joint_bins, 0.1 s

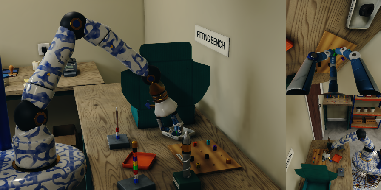R joints -38 30 -33 108 30 26 -17, 583 94 929, 37 2 -93, 93 6 38, 8, tips 0 -8 146, 13 7 148, -12 6 148. Torso joints 518. Base. Camera 179 -1391 1554, 18 94 -30, 98 -19 -3

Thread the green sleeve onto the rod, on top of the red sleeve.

112 117 117 134 117 131 141 0 128 128 128 128 128 128 128 128 128 128 128 128 128
